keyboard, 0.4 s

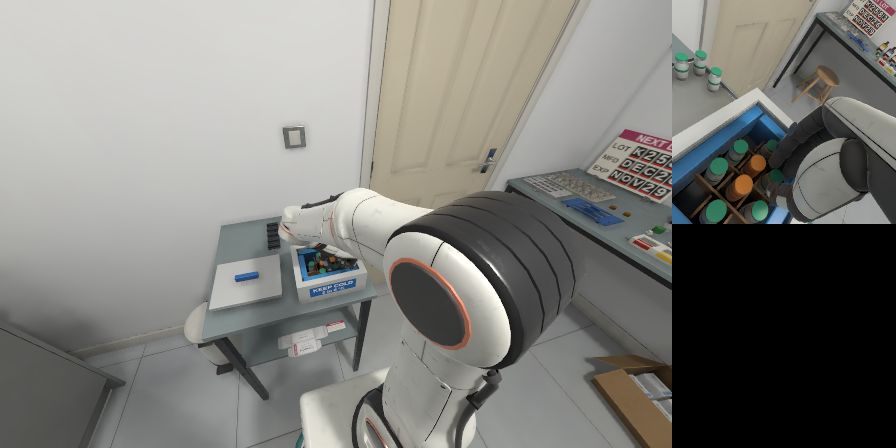R -1 611 495, -7 100 3, 87 5 49, 16, tips 21 47 177, 35 86 178, 9 83 178, -14 61 79, -33 59 73. Base. Camera 710, 0 65 76, 100 0 0

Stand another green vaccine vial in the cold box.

> a9 r27 w28 q3 z8 thumb 0 -3 0 index -1 5 0 middle 0 6 0 ring -1 -3 8 little 1 -1 4
